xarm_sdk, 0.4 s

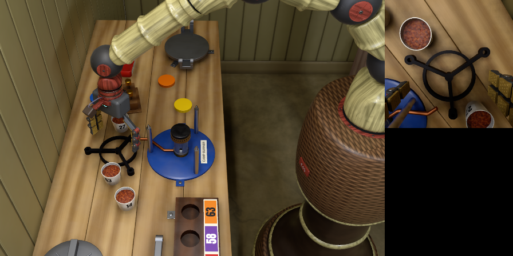R 739 -172 55, 5 6 -100, 66 -75 -1, 132. Camera 749 710 1030, -18 -66 -73, -97 26 0
arm.set_servo_cartesian([739.1, -172.0, 55.1, -179.3, -4.7, 41.4])
arm.set_gripper_position(850)

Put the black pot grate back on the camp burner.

arm.set_servo_cartesian([739.2, -172.3, 20.1, -179.2, -4.6, 41.9])
arm.set_gripper_position(818)
